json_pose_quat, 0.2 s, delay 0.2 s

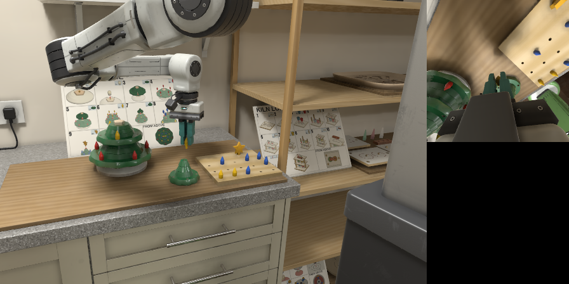R 725 -166 102, 0 -1 -100, -72 -69 0, 12. Base. Camera -157 291 450, 80 -50 -34, -52 -85 2
{"arm": {"position": [0.725, -0.166, 0.102], "rotation": [0.002, 0.920, -0.392, 0.001], "gripper": 0.012}, "base": [0.000, 0.000, 0.000]}

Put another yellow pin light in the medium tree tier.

{"arm": {"position": [0.794, -0.096, 0.140], "rotation": [-0.001, 0.893, -0.451, 0.002], "gripper": 0.010}}
